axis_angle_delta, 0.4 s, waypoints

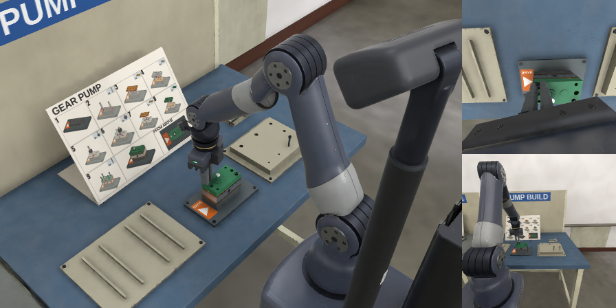R 479 14 97, -1 0 -100, 28 -96 0, 8. Base. Camera -222 700 1081, 49 -55 -67, -74 -68 2

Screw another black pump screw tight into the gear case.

position: 0.0 0.1 0.0; rotation: 0.00 0.00 1.00 10.7; gripper: 1.8
base: 0.0 0.0 0.0
